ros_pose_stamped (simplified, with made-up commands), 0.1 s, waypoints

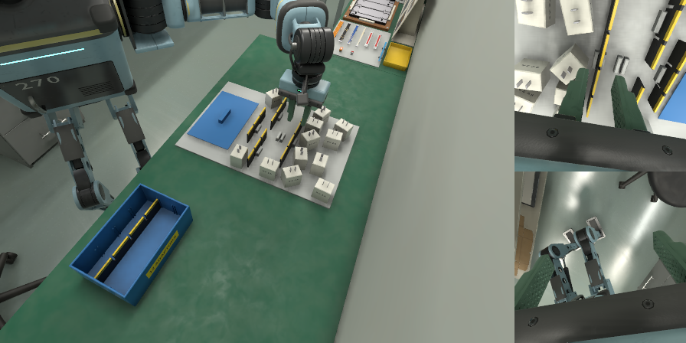R 279 -299 258, 0 0 -100, -26 -97 0, 110. L 438 525 123, 0 0 -100, -77 -64 -1, 27. Base. Camera 908 152 682, -51 29 -81, 43 90 5
right_pose: {position: {x: 0.2795, y: -0.2985, z: 0.2578}, orientation: {x: -0.992, y: 0.130, z: -0.002, w: 0.001}}
right_gripper: {position: 0.1100}
left_pose: {position: {x: 0.4381, y: 0.5247, z: 0.1228}, orientation: {x: -0.906, y: 0.422, z: -0.001, w: 0.003}}
left_gripper: {position: 0.0270}
base: {forward: 0.0000, left: 0.0000, turn_left: 0.000}

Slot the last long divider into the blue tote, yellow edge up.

right_pose: {position: {x: 0.2797, y: -0.2985, z: 0.2575}, orientation: {x: -0.992, y: 0.125, z: -0.001, w: -0.001}}
left_pose: {position: {x: 0.4366, y: 0.5258, z: 0.1181}, orientation: {x: -0.905, y: 0.426, z: 0.000, w: 0.001}}
base: {forward: -0.0001, left: 0.0000, turn_left: 0.000}
